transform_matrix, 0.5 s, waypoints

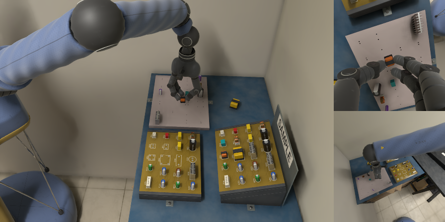R 610 -621 84, -1 2 -100, -33 94 2, 12, tips 0 -19 177, 15 18 179, -15 14 177. Base. Camera -195 -1270 928, 55 50 -67, 68 -73 0
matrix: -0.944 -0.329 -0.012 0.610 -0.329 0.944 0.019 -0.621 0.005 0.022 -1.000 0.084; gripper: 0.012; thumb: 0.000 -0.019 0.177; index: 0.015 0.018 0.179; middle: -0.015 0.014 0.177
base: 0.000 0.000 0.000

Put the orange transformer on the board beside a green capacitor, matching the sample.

matrix: -0.949 -0.314 -0.026 0.421 -0.315 0.949 0.030 -0.686 0.016 0.037 -0.999 0.087; gripper: 0.000; thumb: 0.000 -0.016 0.176; index: 0.015 0.014 0.177
base: 0.000 0.000 0.001
